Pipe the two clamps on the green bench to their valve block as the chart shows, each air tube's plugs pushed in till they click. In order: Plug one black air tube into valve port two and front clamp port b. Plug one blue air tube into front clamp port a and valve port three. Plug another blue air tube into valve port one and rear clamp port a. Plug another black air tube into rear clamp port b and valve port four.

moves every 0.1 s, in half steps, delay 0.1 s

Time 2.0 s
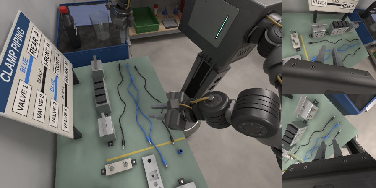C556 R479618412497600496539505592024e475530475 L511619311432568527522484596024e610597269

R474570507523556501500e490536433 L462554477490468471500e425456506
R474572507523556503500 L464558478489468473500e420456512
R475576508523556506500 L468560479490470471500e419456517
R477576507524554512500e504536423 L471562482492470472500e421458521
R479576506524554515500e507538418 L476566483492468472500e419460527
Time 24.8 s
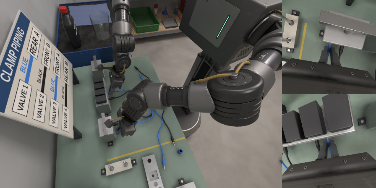C556 R462664362467591476471514595012e477566428 L478664307465593489471500596011e552568296

R471500492 L471500492
L474500491
hold
hold
R484500497 L484500495
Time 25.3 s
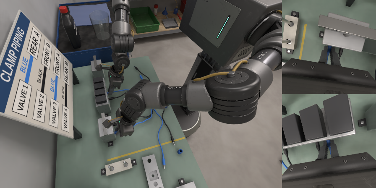C556 R461664362467591477471514595012e477567428 L477664307466593490472500596011e551568297

R491500498 L490500497
R499500502 L498500499
R503500503 L504498501
R505500504
L503498503
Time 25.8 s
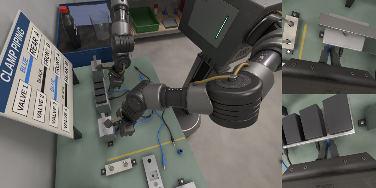C556 R461664362465591476472514595012e477566429 L477664307464592489471500596011e552568296

hold
hold
R502498501500500500500
hold
hold
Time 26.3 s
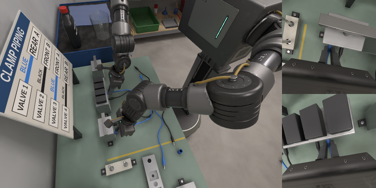C556 R461664362465590476472515595012e477566429 L477664307463592489471500596011e553568295

hold
R503498503500500500513 L504498501500502500513
hold
hold
hold
R503494503500502500500 L506492502501496498500
